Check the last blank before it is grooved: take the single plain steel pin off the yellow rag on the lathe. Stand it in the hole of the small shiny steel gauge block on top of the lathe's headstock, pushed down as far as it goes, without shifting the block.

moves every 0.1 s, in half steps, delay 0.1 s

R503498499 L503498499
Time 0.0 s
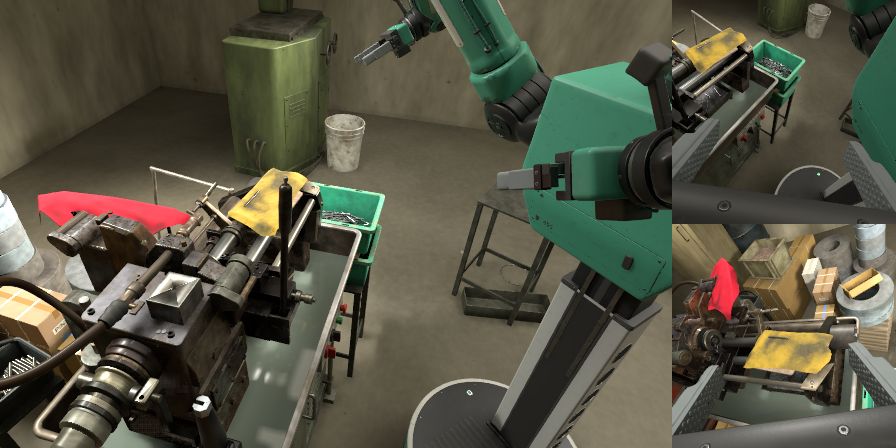C537 R517580528417550476488527596110e533501470 L564563359482556581598503519110e604606268

R501500498
R495504492499494494500
R483514482498486484500e489506481
R468528472499476473500e482510469
R457538463502468463500e474516459 L504500498
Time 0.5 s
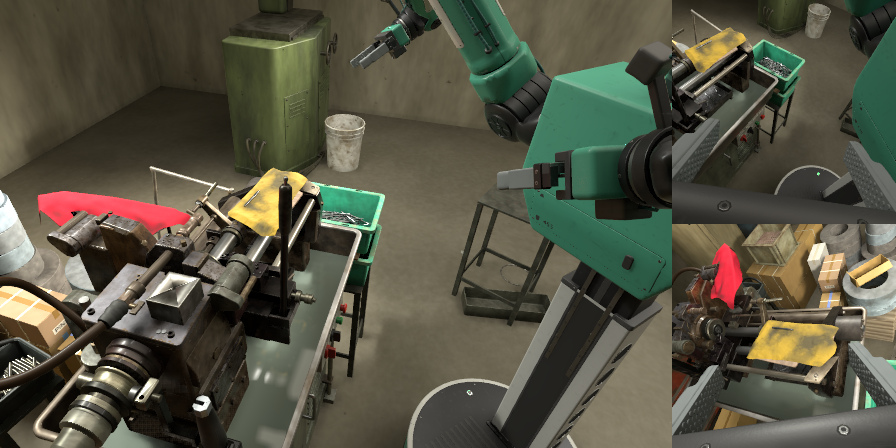C537 R512583524426558467482530594110e531502467 L564563359482556581598503520110e604606268

R452548457507462452500e469522449
R448558452513458444500e464526441
R443564451520452439500e462534434
R438568452529448440500e461542432
R430570454537446443500e461550427
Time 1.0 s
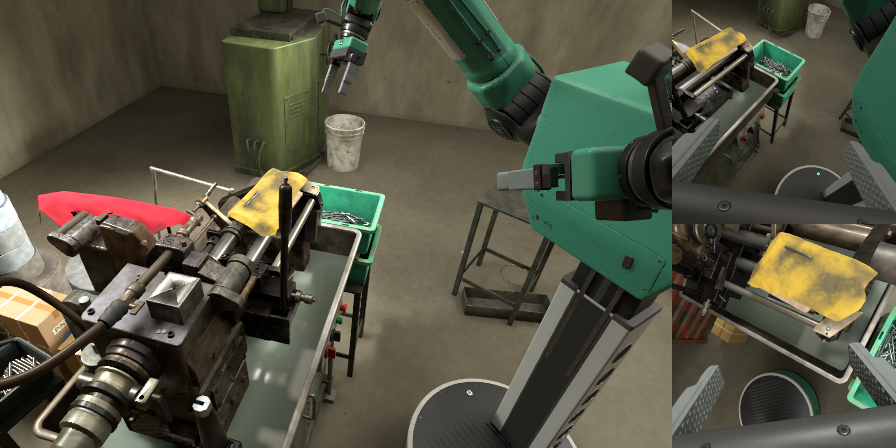C537 R496600512482590460460531586110e521510452 L564563359482556581598503520110e604606268

R418570454545444448500e463554426
R406570451551442459500e465558425
R396568444550442471500e469560427
R389568435546444480500e474562433
R389566425542446491500e480560439
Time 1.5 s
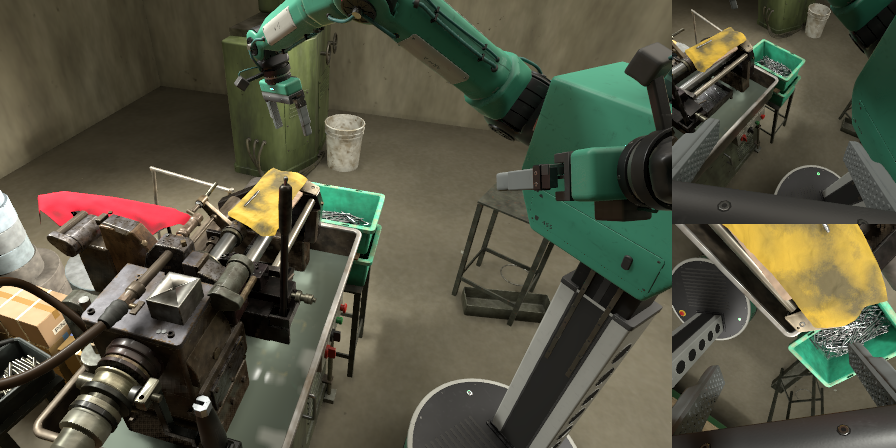C537 R469620497527596507427515566110e513526433 L564563359482556581598503520110e604606268

R396564418534450499500e484558444
R410558415527456503500e487550454
R427548421518464505500e491544463
R446536436513472506500e493534474
R468522458506482506500e495522485
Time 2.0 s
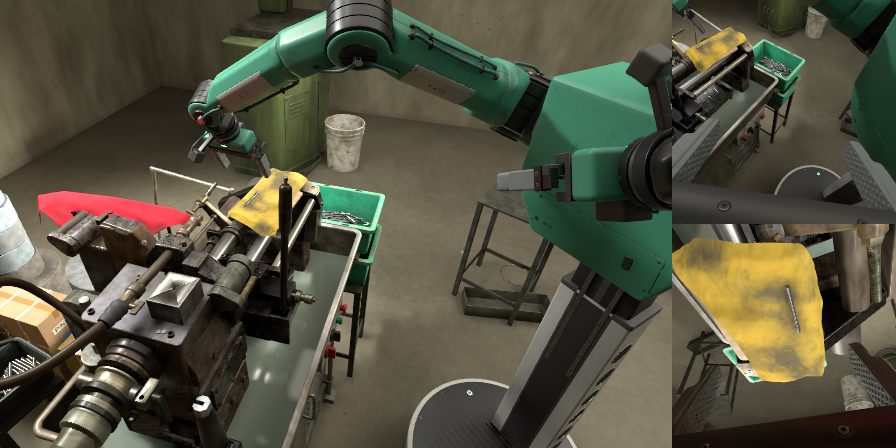C537 R445635475517591539407502536110e510538421 L564563359482556581598503520110e604606268

R488508482502492504500e497512493
R499502497
L503498502
hold
hold
hold
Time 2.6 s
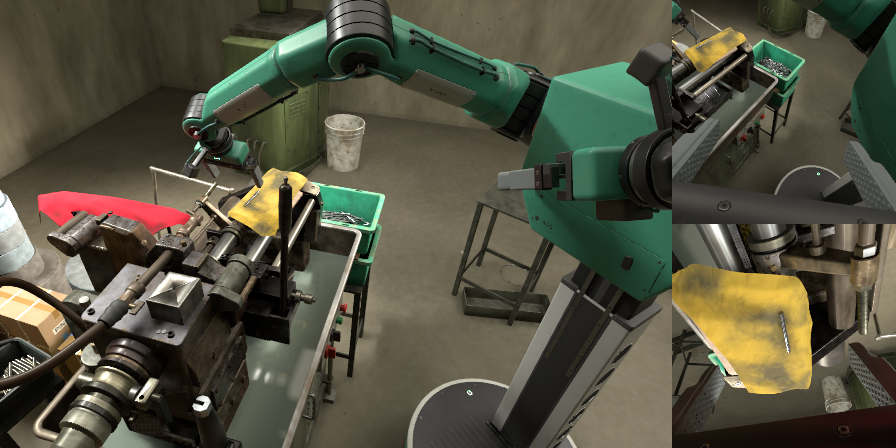C537 R443636473514591540405500533110e510539420 L564563359482556581598503520110e604606268

R504496501
R506494502
R506494502
hold
hold
R503504502500500500491 L477510502503494502500
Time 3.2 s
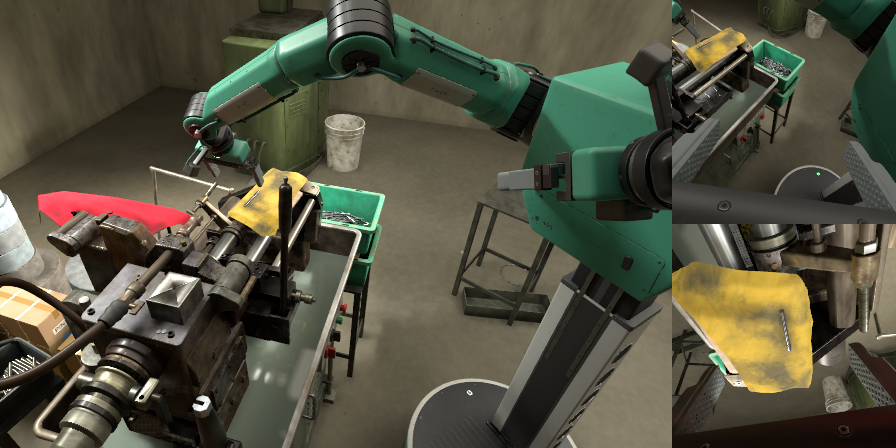C537 R444636473514591540405500533110e510538420 L564563359482556581598503519110e604606268

R506510506500500500479e493522493 L450520503506486506500
R505516508e493528488 L426530504509480508500
R505518508500500500489e492528490 L410536503511478509500
R505518508e493526493 L402540503512476508500
R506518509500500500488e493526493 L404540504513474509500
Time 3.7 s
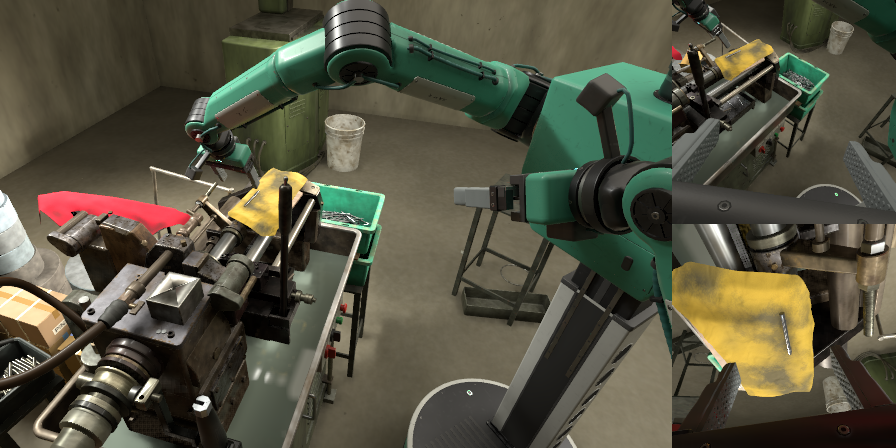C537 R444640475514590540406500533078e509543418 L546571359467549581594506534110e604616272

R506516509e493526493 L404538504512474510500
R506516509500500500488e493528493 L403538502512474510500
R506518509e492530495 L402538500512474510500
R505518508499502502489e493526496 L402540500511474509500
R505516508 L403538502511474509500
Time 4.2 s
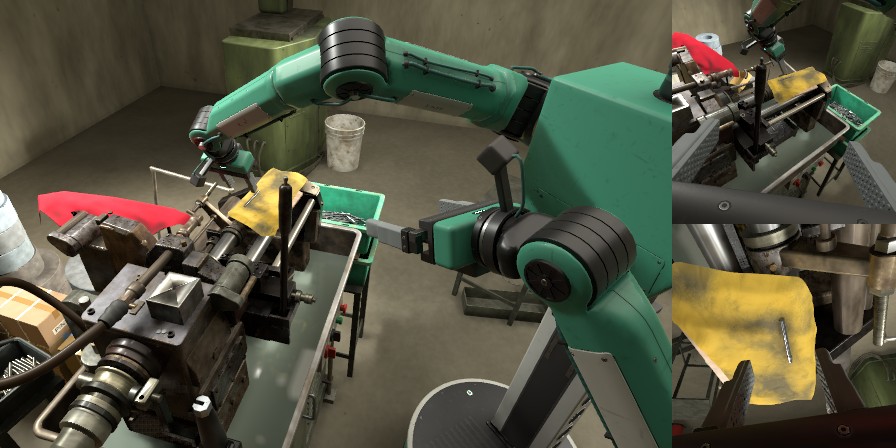C537 R445645477514591540406500533045e508548417 L519582360446536576583508556110e602627281

R506516509500500500488 L405538500512474510500
R506518509 L405538500512474510500
R506518509500500500488 L405538500512474510500
R505516508 L403538499512472510500
R506516506 L403538499512472510500
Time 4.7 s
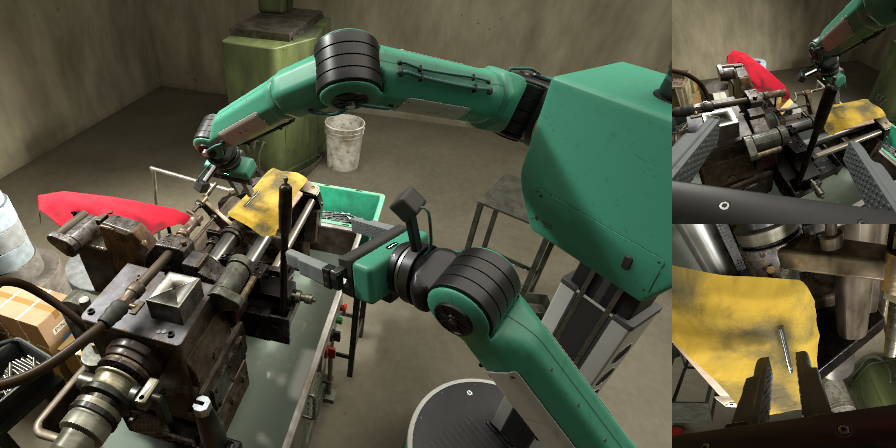C537 R445651479514591540406500533019e506552418 L492593360427523564567508574110e598636293

R506518506 L406538498512474510500
R506518506 L407538499512474510500
R505514503 L407536499512474510500
R505512503e497524493 L409536500512474508500
R505508503e497528491 L421532501510478507500
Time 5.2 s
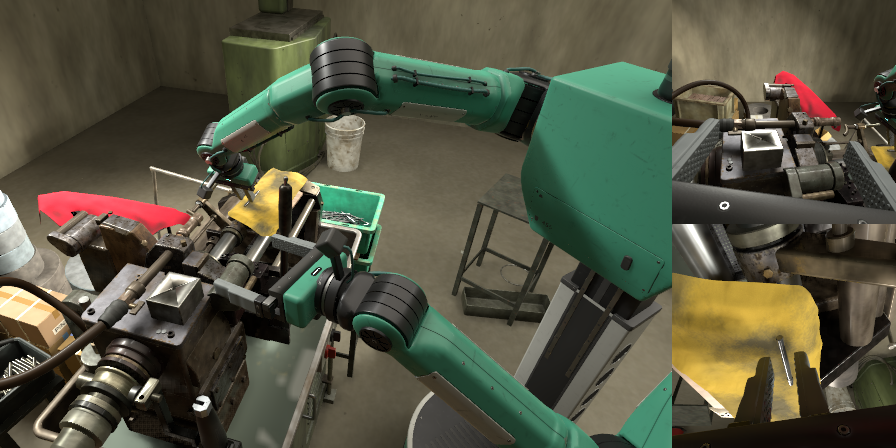C537 R446656481514591540406500533019e505555418 L465604360412510546547504588110e591642311

R504506501e498524492 L437526502509482508500
R504508501e498522496 L456518502507486507500
R504510498 L470510502505490503500
L486504500
R504502498500500500497 L498500499502496501500
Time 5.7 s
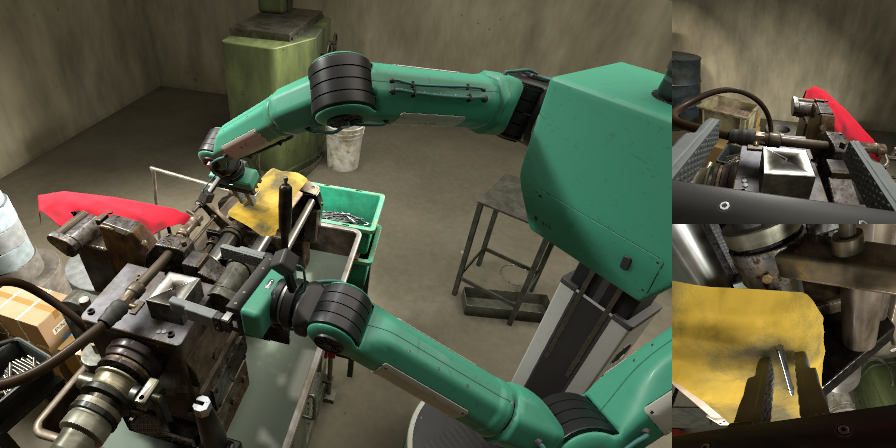C537 R446658481514591540406500533019e505559417 L451610361407504535535500594110e587643322

hold
R504502501 L504496501500500500500
hold
hold
hold
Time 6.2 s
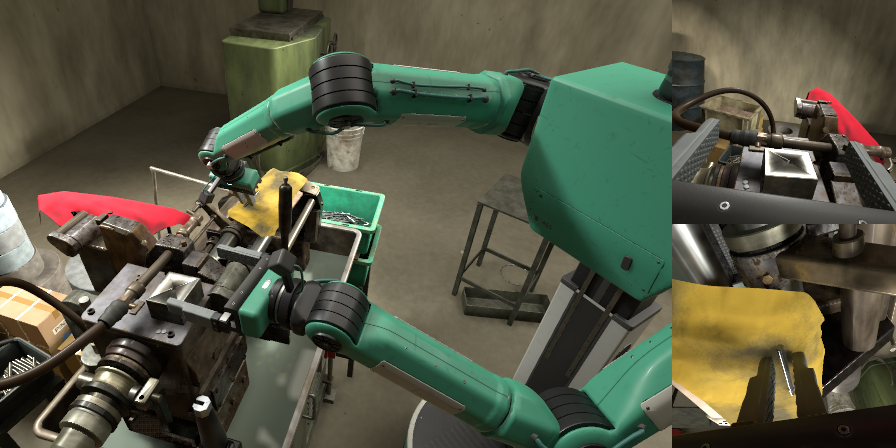C537 R446658481514591540406500533016e505559417 L451610361406504534534500594110e587643323

hold
hold
L504496501
L506494499
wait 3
R503500499
R503498499500500500492
